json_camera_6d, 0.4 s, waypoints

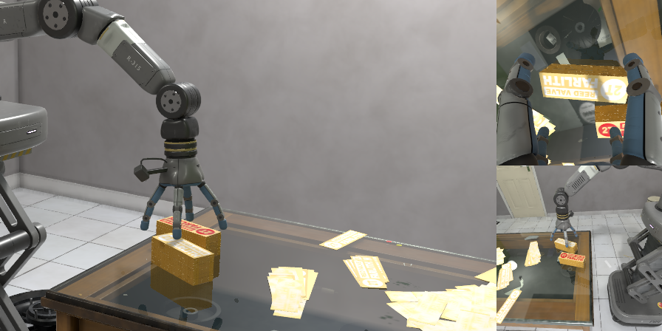R -119 108 1461, 3 99 14, 8 -15 99, 126, tips 0 -73 123, 73 0 123, 0 73 123, -72 0 123. Camera 554, 6 -97 -24
{"arm": {"position": [-0.119, 0.108, 1.461], "rotation": [-0.996, 0.015, 0.084, 0.081, -0.146, 0.986], "gripper": 0.126, "thumb": [0.000, -0.073, 0.123], "index": [0.073, 0.000, 0.123], "middle": [0.000, 0.073, 0.123], "ring": [-0.072, 0.000, 0.123]}}

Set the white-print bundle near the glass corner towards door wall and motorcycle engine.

{"arm": {"position": [-0.123, 0.135, 1.468], "rotation": [-0.996, 0.012, 0.092, 0.089, -0.145, 0.985], "gripper": 0.109, "thumb": [0.000, -0.061, 0.123], "index": [0.061, 0.000, 0.123], "middle": [0.000, 0.061, 0.123], "ring": [-0.059, 0.000, 0.123]}}
